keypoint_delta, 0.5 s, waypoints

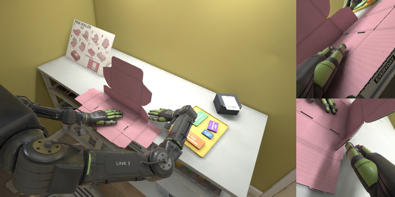R 125 744 607, -4 100 5, -65 -6 76, 30, tips 55 104 74, 26 144 97, 5 154 102, -17 142 101, -40 123 85. L -174 792 628, 32 93 17, -82 36 -44, 29, tips 55 -104 75, 27 -143 97, 4 -153 102, -18 -145 98, -40 -121 88. Base. Camera 1565, 4 67 74, 100 -7 0

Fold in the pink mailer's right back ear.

R441497463506499500502503485t501500500i500500500m500500500r499503496l500500499 L503511503497498498474514486t500500500i500502503m500518517r501502502l499498496 B500500500
